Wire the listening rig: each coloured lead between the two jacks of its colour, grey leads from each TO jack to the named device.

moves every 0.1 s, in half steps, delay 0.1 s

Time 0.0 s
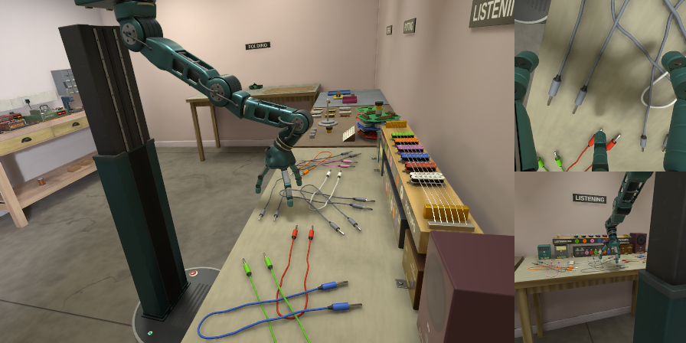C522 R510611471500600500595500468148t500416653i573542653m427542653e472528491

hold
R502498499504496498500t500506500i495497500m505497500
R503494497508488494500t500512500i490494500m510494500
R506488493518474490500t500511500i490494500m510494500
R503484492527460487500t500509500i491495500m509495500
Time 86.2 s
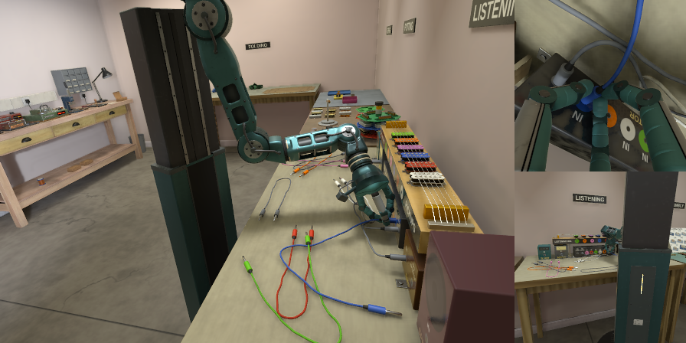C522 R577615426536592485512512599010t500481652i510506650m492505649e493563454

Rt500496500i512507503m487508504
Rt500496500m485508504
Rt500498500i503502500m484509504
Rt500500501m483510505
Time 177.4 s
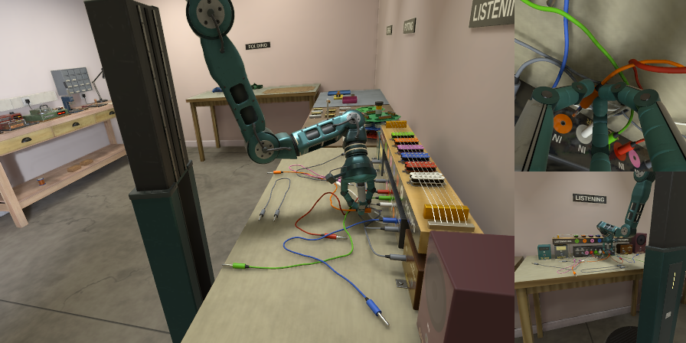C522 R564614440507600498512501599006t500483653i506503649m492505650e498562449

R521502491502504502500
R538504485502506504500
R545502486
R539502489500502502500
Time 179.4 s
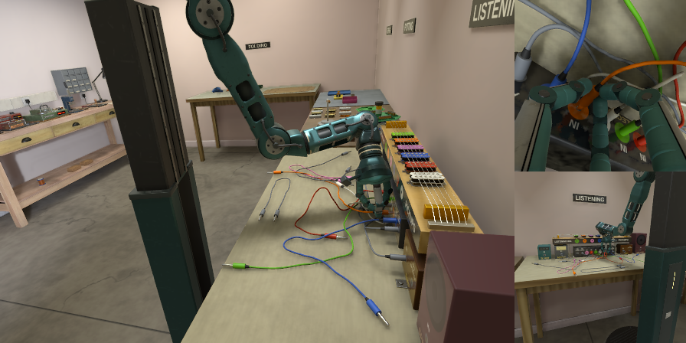C522 R575614437517598494514504599011t500480653i508504649m489506651e501561449

R494508503484496466500t500499500i504502501
R496508502484496468500i503502501
R498504500489496479500i502501500
Ri500500499
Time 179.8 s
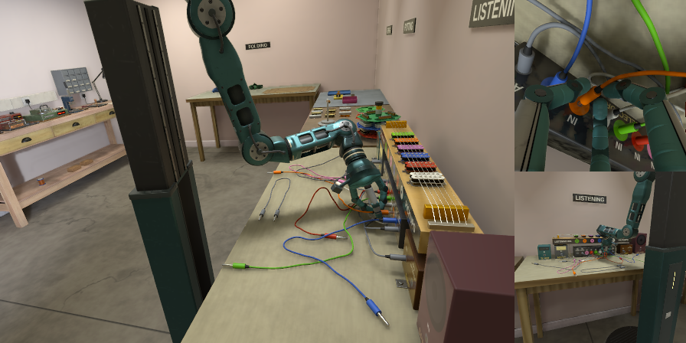C522 R575615437538591484513512598018t500478653i512507650m487508651e490564449

R500500500i499499500
Ri498499500
hold
R500500500
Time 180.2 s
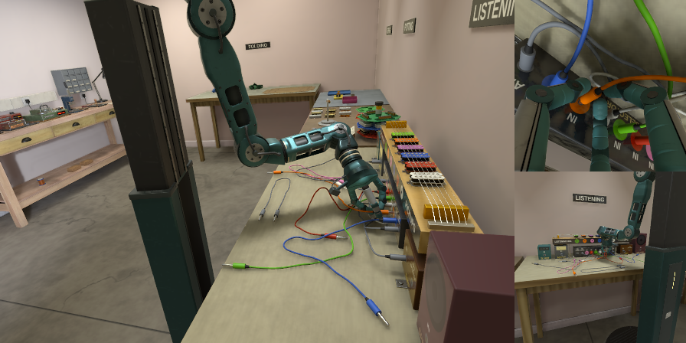C522 R575615437540590484512512598017t500478653i511507650m487508651e490564449

Rt500507499i500500503m501499502
R504498500502502502500
Rt500507499i499500502m502499501
R504500500500502502500t500502499i499500500m501500500
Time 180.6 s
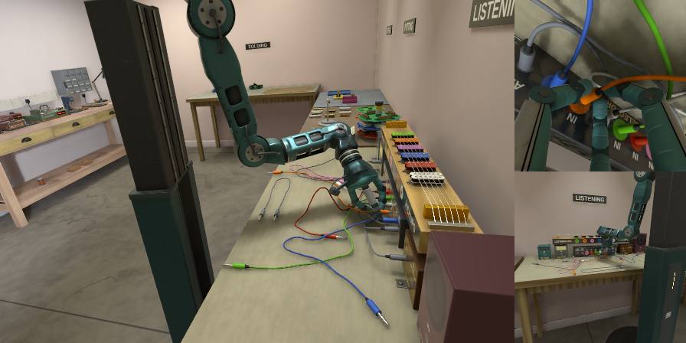C522 R575615437539591484513511598015t500482653i512507653m487507653e491564449

Rt500511495i488493493m512493493
Rt500519490i478487485m522487486
Rt500525486i472484478m528484479
hold
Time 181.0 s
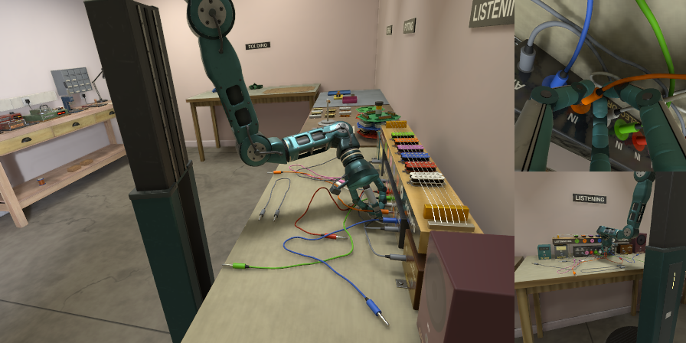C522 R576615437539591484514512598009t500483653i508505651m490506651e491564449

R502500500500498502500i475486480
R504500500503498506500i476486481
R510500499503498506500
R518500496
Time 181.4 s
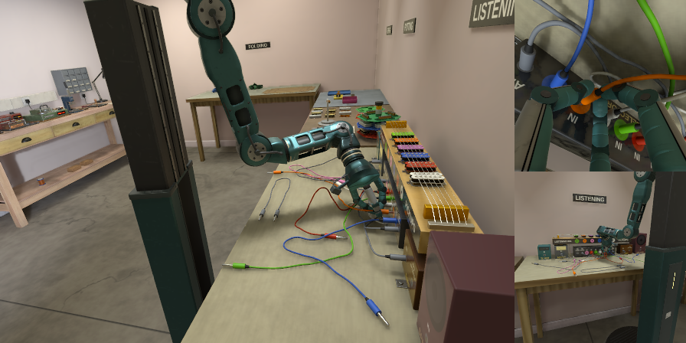C522 R576615437537592485513511599007t500483653i507504650m491505651e493563449

R524500495
R528498495
R528498495
R526498495
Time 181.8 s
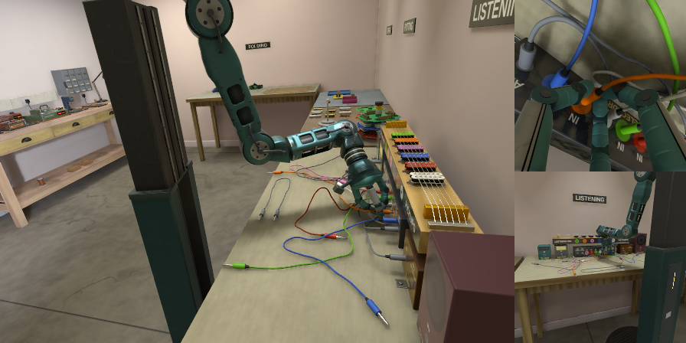C522 R577615437535592485512511599007t500483653i507504650m491505650e495563449

hold
hold
hold
R518498496
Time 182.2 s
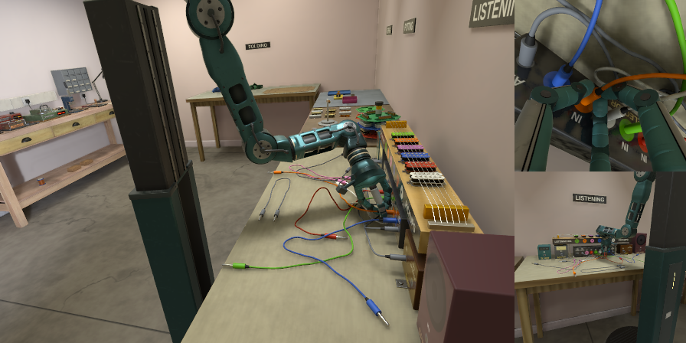C522 R579615436535592485512511599007t500483653i507504650m491505650e496563449

R522500495
hold
R520498496
hold
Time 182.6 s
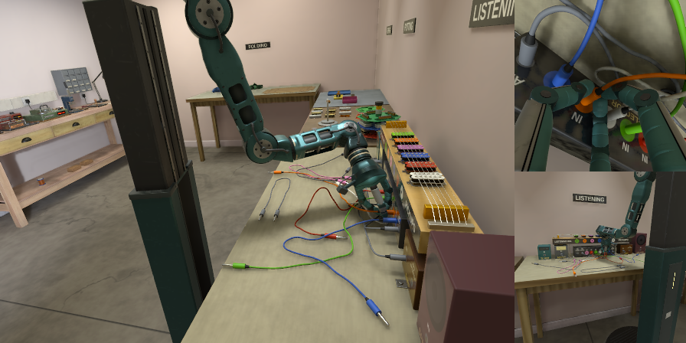C522 R579616436535592485512511599007t500483653i507504650m491505650e497562450

hold
R508498497500500498500t500523487i479488483m522488484
R500498500500500500500t500512493i491495493m510494493
R496496500t500500498i506504500m495503500
R490490503t500495500i512507502m490506502
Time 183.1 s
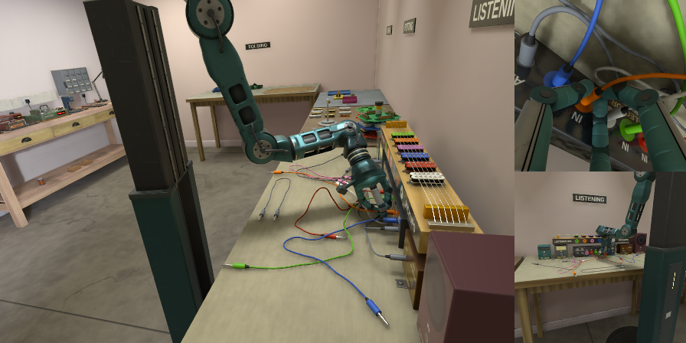C522 R579615436535592485513511599008t500482653i507504650m491505650e496563449

R473466507i513507502m489507502
R454444520500498502500t500496500i510506502m491505502
R443438545499490508500t500499500i503502501m497502501
R445446573498482514500
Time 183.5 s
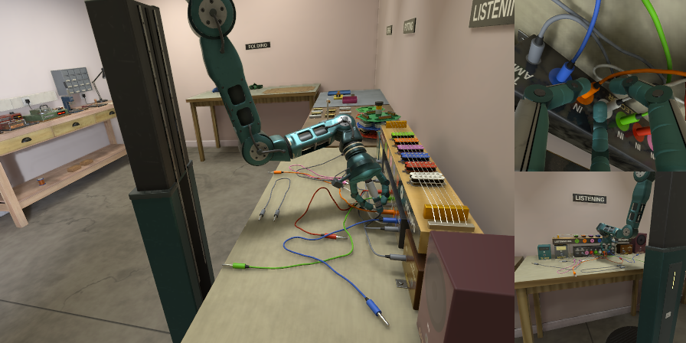C522 R572608439535593485511511599030t500477652i521512652m480512652e490564449

R455468606499470524500
R464488631500458532500i499499500
R469500643500452534500
R469502639502454532500
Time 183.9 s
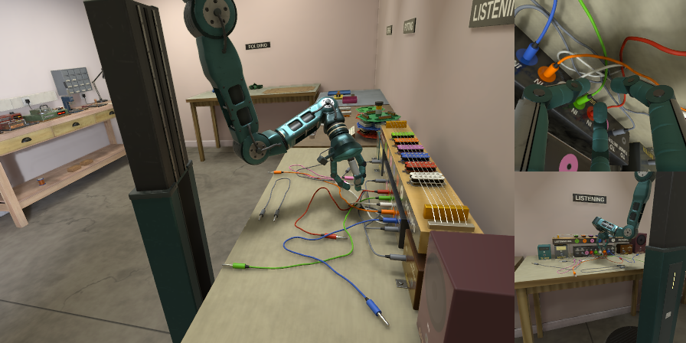C522 R563602462521597491486512598029t500478652i520511653m480511652e492563455

R473502610505464526500
R481502575504474518500
R491502537503486510500
hold
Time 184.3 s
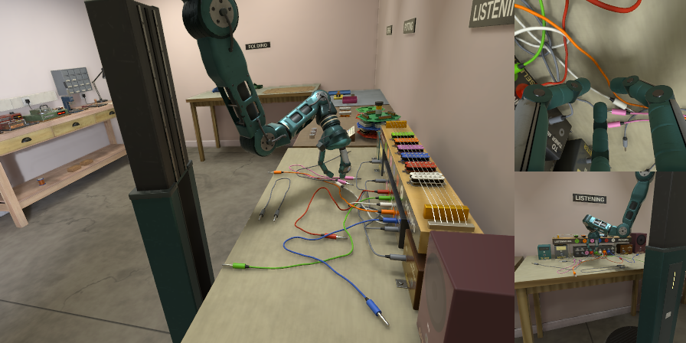C522 R558602482507600495462507592029t500478652i519511653m480511652e496561462

hold
hold
R500500500 B496500500
B484500498
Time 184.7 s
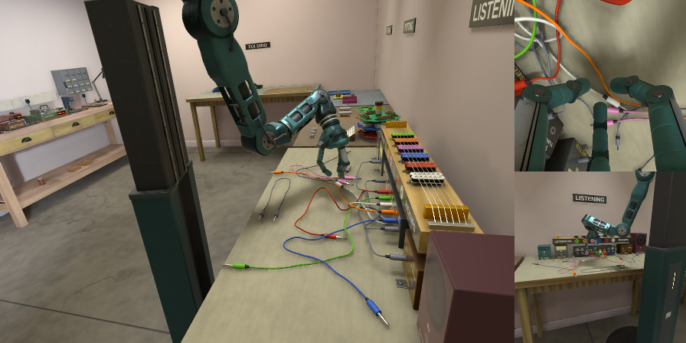C522 R558602482506600496461506592029t500478652i519511653m480511652e496561462

B468500495
B454500493
B448500492
B449500493
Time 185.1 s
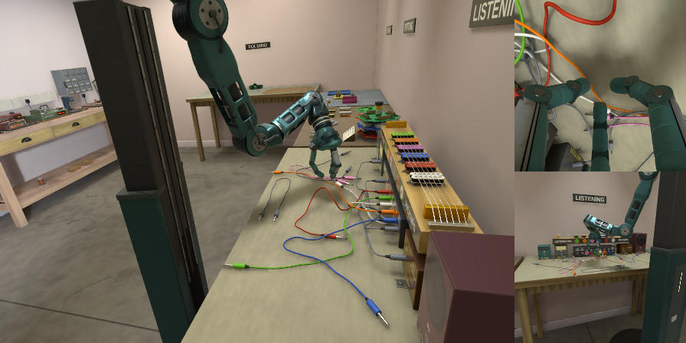C522 R545603482506600496463506593029t500478652i519511653m480511652e480561462

B459500494
B475500496
B492500495
B502500487
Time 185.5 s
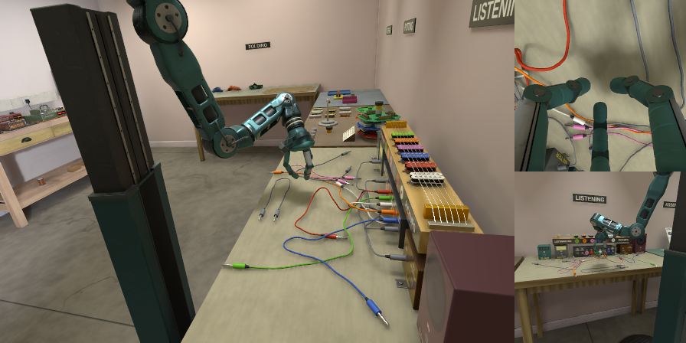C522 R528602482507600496464506593029t500478652i519511653m480511652e468561462

B506500473
R502500498 B506500458
B507500445
B507500435
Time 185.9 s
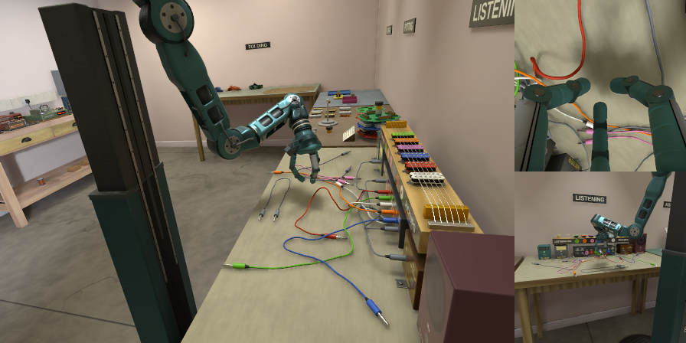C522 R535602472506600495472506596029t500478652i519511653m480511652e472561458

R499500498 B509499427
B509499423
B510499424
B509499428
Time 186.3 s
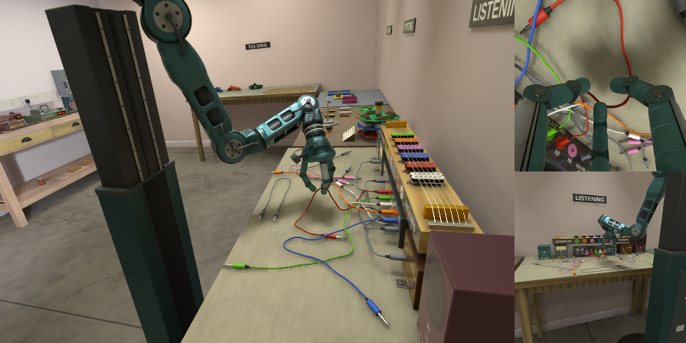C522 R541602448505600494493506600029t500478652i519511653m480511652e476561447

R497498499 B508500434
B506500443
B505500456
R500500503 B504500470
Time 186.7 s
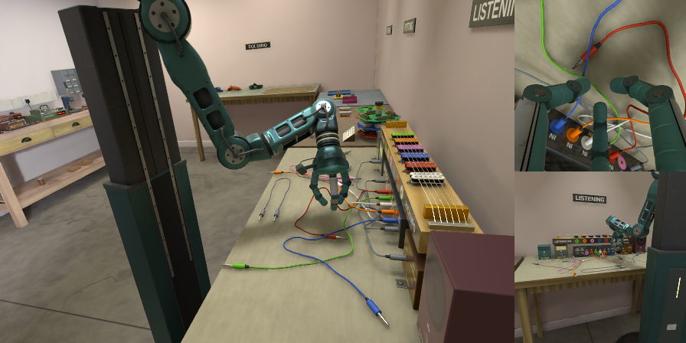C522 R542602427504600494511506599029t500478652i519511653m480511652e478561438

B502500486
R501500504
hold
hold
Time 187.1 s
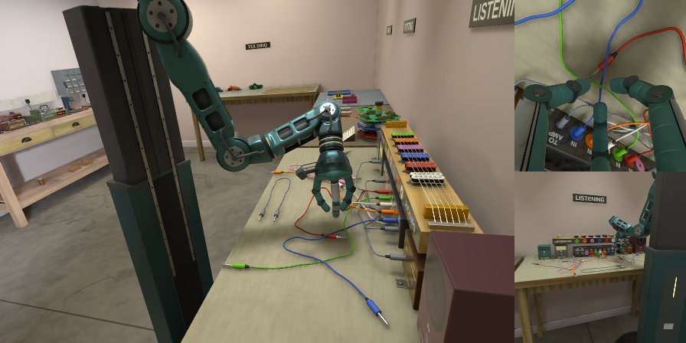C522 R542602423503600494515506599029t500478652i519511653m480511652e479561437

hold
hold
hold
R490504503500494500500
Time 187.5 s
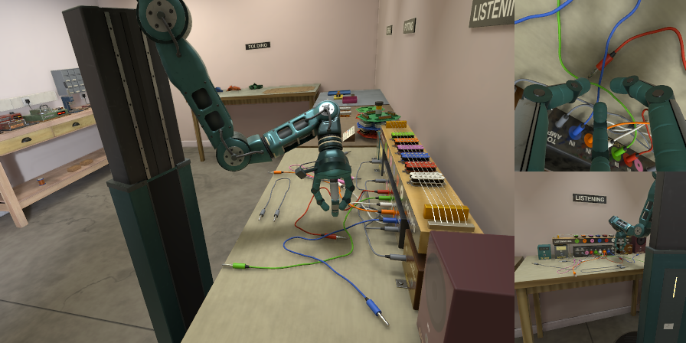C522 R542602423504600494515506599029t500478652i519511653m480511652e479561437

R475510507502486499500
R454518513504474499500
R441522516506468498500
R434528516506464498500
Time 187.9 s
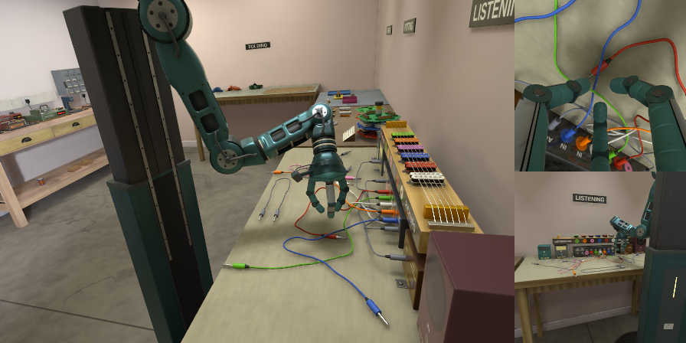C522 R536605425505600496502504600029t500478652i519511653m480511652e467564436

R437536517505464496500
R451556513503470498500
R472574509503480498500
R488568504
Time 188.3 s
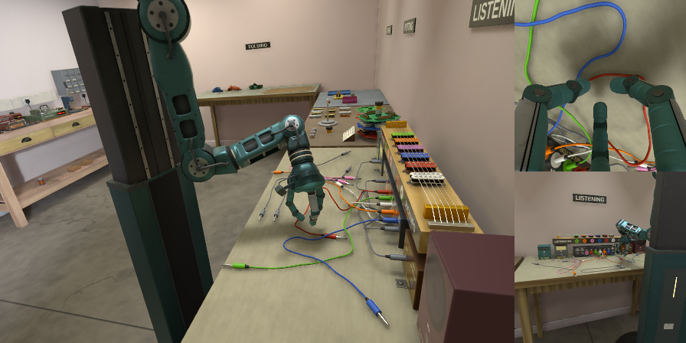C522 R524614428507600500479501598029t500478652i519511653m480511652e451565434

R497548502
R501522502500500500500
hold
R502504499
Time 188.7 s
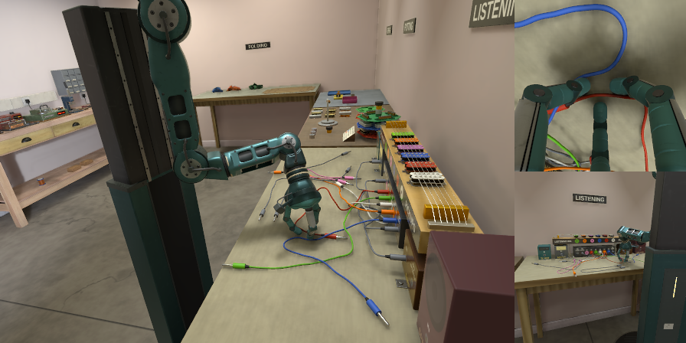C522 R523622429507600501477501597028t500478652i519511652m480511652e450565434

hold
hold
Rt500503500i499499501m502499500
Rt500505500i497498501m504498500
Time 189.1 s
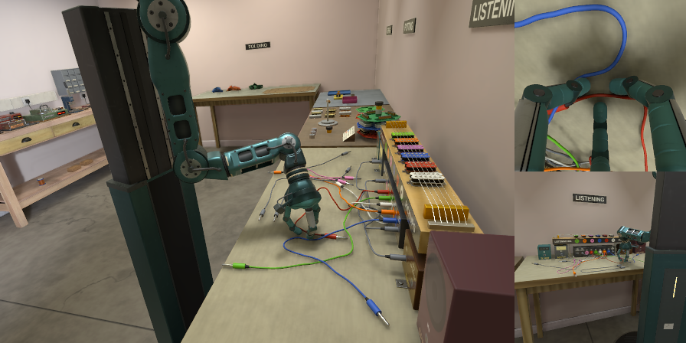C522 R523622429507600501477501597027t500478652i518511652m480511652e450565434

R502504499m504497500
Rt500505500i497498500m504497500
Rt500505500i496498500m504497500
Rt500505500m505497500
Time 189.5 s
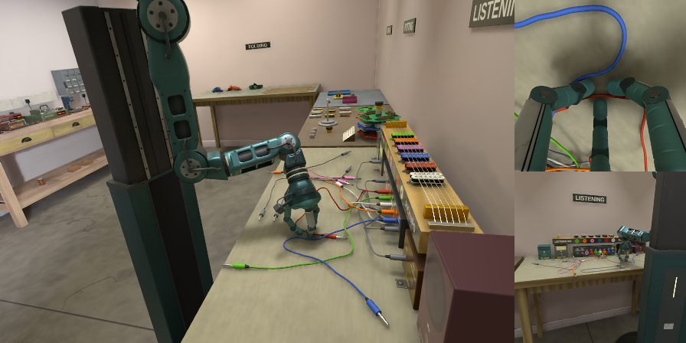C522 R523622429507600501477501597017t500485652i515509652m485508653e450565434

Rt500505500i497498501m505497500
Rt500505500i497498501m505497500
Rt500505500i497498501m505497500
Rt500505500i497498501m505497500
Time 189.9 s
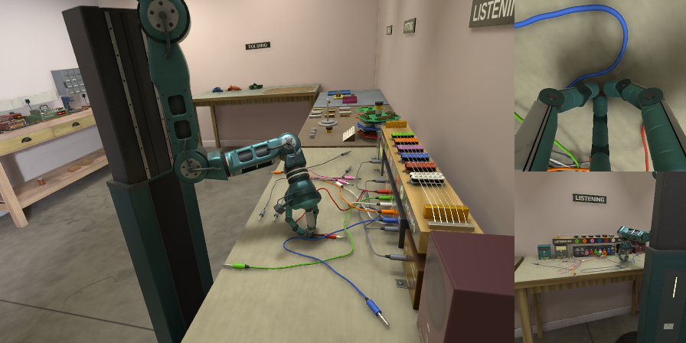C522 R523622429507600501477501597005t500491652i511506652m491505653e450565434

Rt500505500i496498500m505497499
Rt500505500i496498500m506497499
Rt500506499i495497500m507496499
Rt500507499i495497500
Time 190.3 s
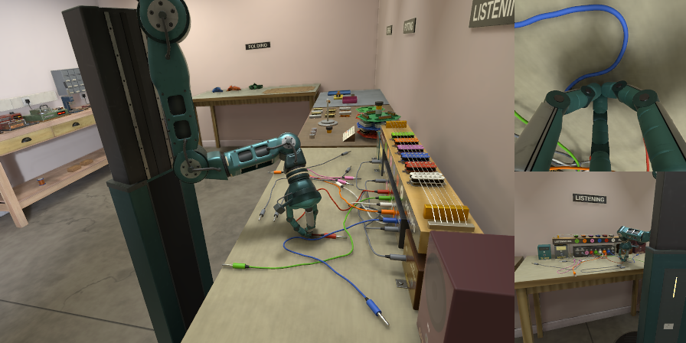C522 R524622429508600501477501597000t500493654i508505653m493504654e450565434

Rt500503498i494497499m503498498
R500508500t500502498i493496498
Rt500508496i492496495m510494494
Rt500516492i484491489m519489488
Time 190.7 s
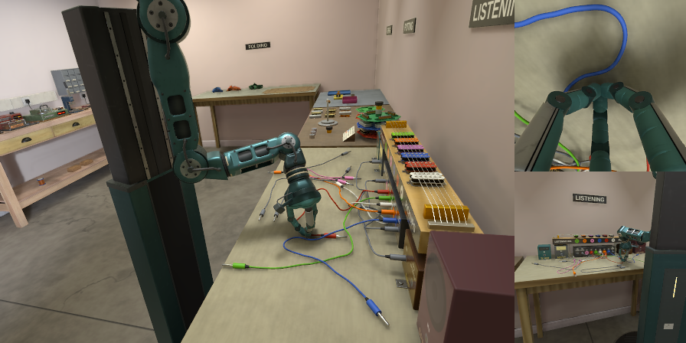C522 R523622429508600501477501597000t500493654i506504654m493504654e450565434

Rt500523487i476486481m527484480
Rt500524486i474485480m528484478
hold
Rm528484478
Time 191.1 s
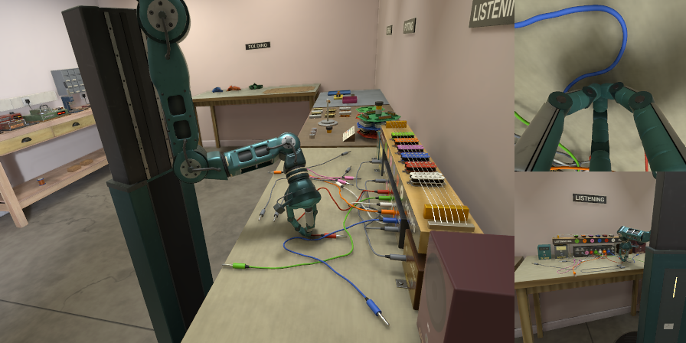C522 R523622429508600501477501597000t500494654i506503653m494503654e450565434

R503508500
hold
R503510500
hold
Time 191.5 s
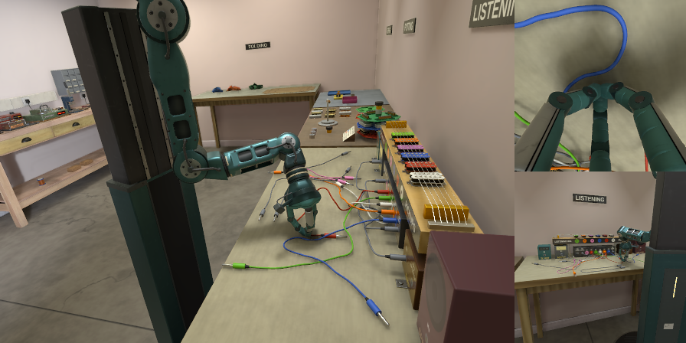C522 R523622429508600501477501597000t500494654i506503653m494503654e450565434

hold
hold
hold
hold
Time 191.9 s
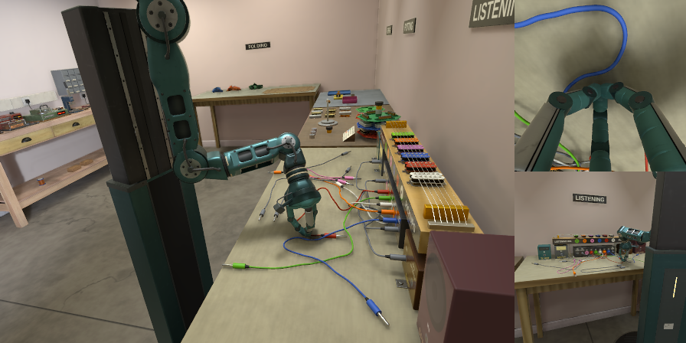C522 R523622429508600501477501597000t500494654i506503653m494503654e450565434

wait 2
R500510503
R493506513
R483502526
R474502538
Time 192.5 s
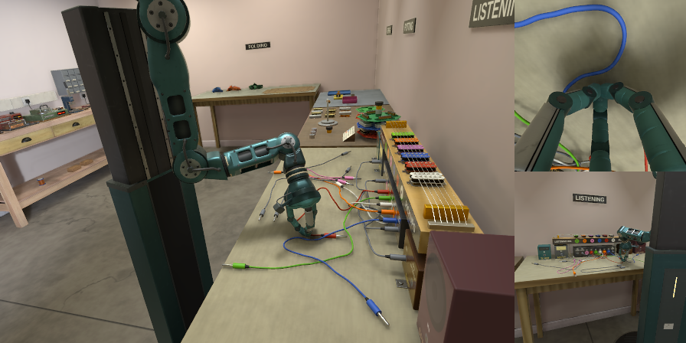C522 R523622430508600501477501597000t500494654i506503653m494503654e449565433

R469502545t500524485
R467502546
R466502544
R469502542
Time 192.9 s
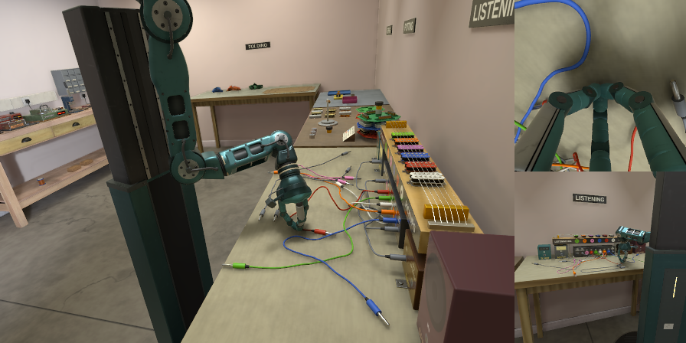C522 R518622438508600500477501597000t500494654i506503653m494503654e447565432

R476502537
R486502524
hold
R497502502
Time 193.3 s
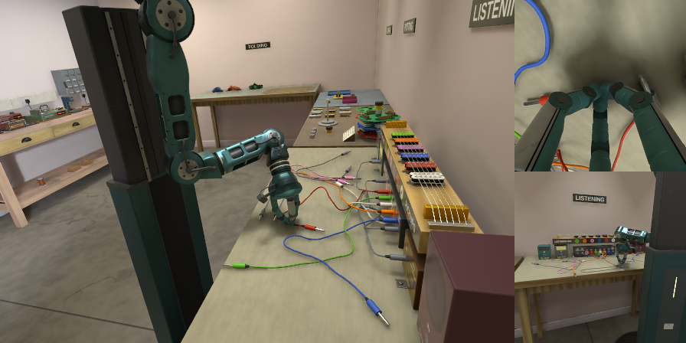C522 R513622445508600500477501597000t500494654i506503653m494503654e446565431

hold
hold
Rt500523486i475486481m527484479
Rt500514490i484491487m519489486
R498500501t500497496i500500496m501500495
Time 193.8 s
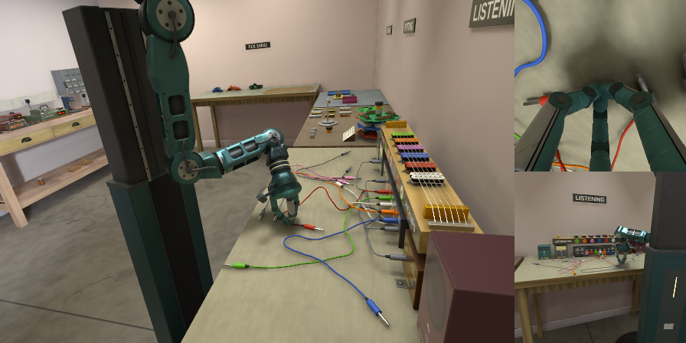C522 R513622445508600501477501597000t500494654i506503653m494503654e446565431

Rt500485499i512507499m488507498
Rt500483499i513508500m485508499
Rt500487501m488507501
Rt500495500
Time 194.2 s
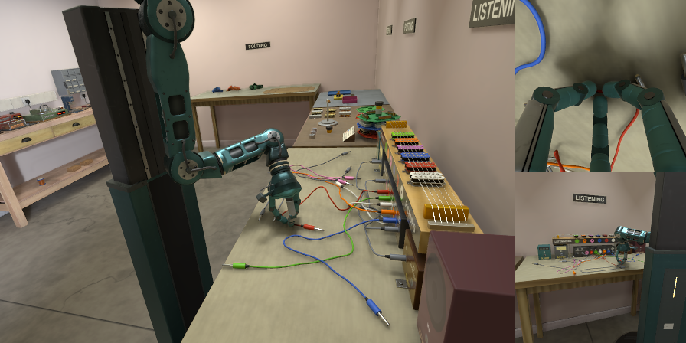C522 R513622445507600501477501597021t500480652i516509652m484509651e446565431

Rm498501501
Rt500501500
hold
R500498500
R500492500
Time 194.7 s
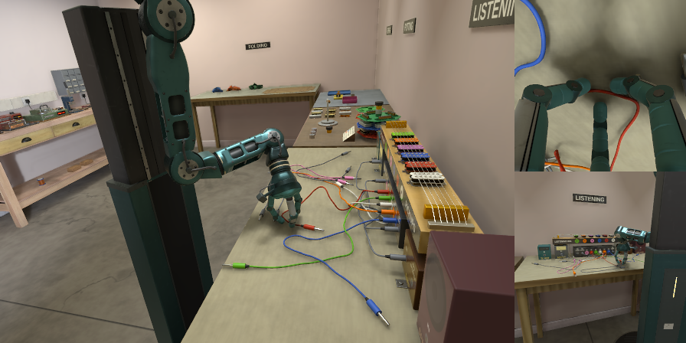C522 R513622445507600501477501597028t500478652i519511652m480511653e446565431

R499482496
R500460477499510498500
R503444452499522498500
R510448413498542497500
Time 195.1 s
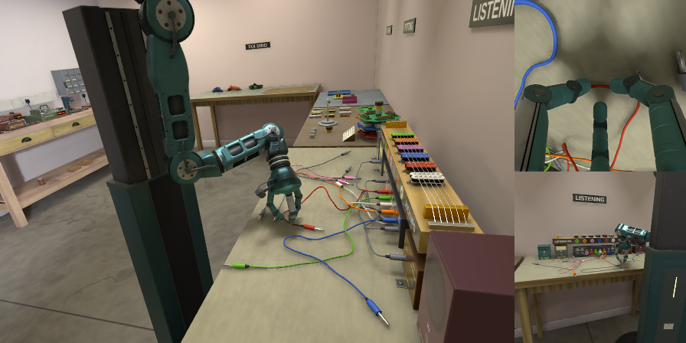C522 R513616442508600500481501598028t500478652i519511652m480511653e445565431

R517464380495558494500
R521474361495568491500
R522476356494568489500
R520476354496568488500
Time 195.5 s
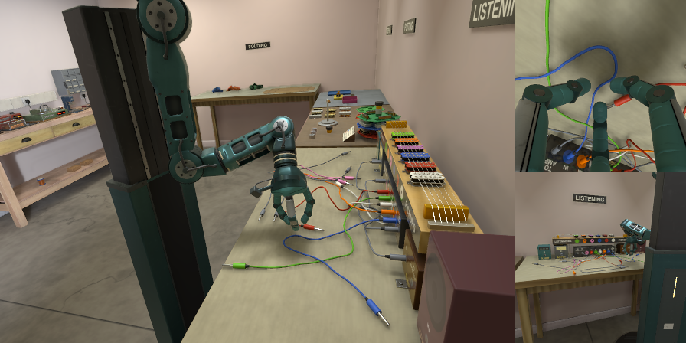C522 R517608414512599494528503596028t500478652i519511652m480511653e450565434

R522474356496570488500
R523474357497568487500
R522476363497564487500
R516482391499552488500
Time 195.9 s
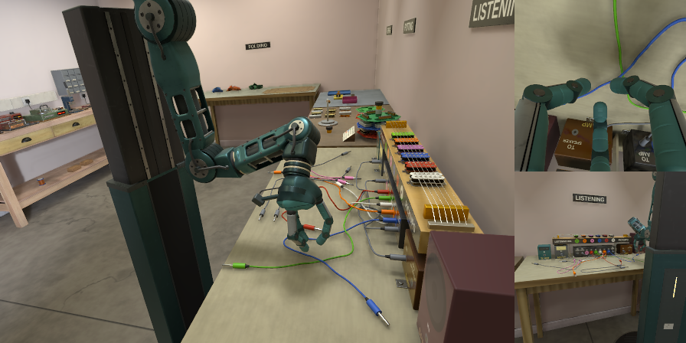C522 R521603385517598486568499573028t500478652i519511652m480511653e465564429

R510488426498536491500
R504494463
R501496489499506498500
hold
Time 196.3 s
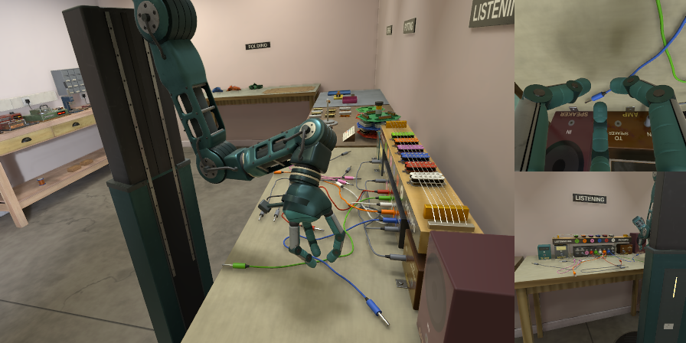C522 R522601374518597483579496561028t500478652i519511652m480511653e470563424

hold
B500500501
B497500508
B493500522
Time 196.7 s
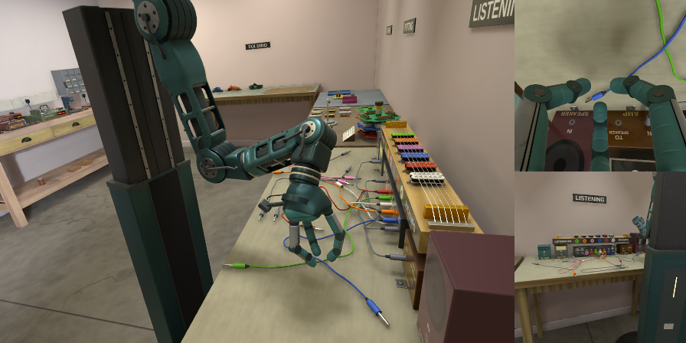C522 R523601375518597483579496561028t500478652i519511652m480511653e470563425

R501500502 B487500539
B483499553
R499498506 B479499564
B477498572
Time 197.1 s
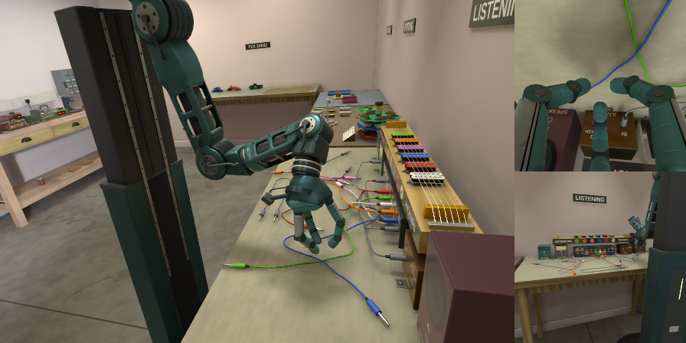C522 R526601391520597486570496571028t500478652i519511652m480511653e467563433

B475498576
B475498576
B476498571
B479499564
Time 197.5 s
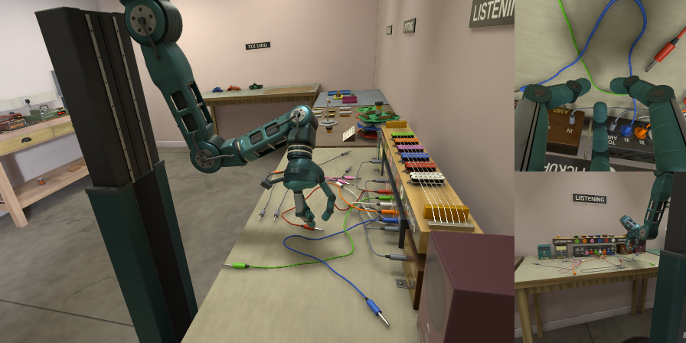C522 R527601417523597490553496585028t500478652i519511652m480511653e460563445

B483499553
B487499540
B492500525
hold
